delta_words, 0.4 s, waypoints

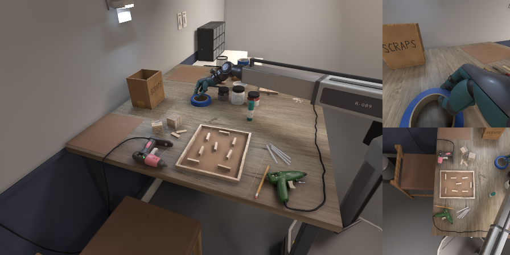R 4 527 1093, -53 78 -34, -54 0 84, 11, tips 15 31 122, 24 57 122, 7 58 123, -8 29 71, -16 31 62. Camera 549, -3 56 83, 100 5 0

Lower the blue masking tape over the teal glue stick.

R right 2 up 41 near 1 cw 1 close 11t502518493i499493497m499490496r500499495l500499497
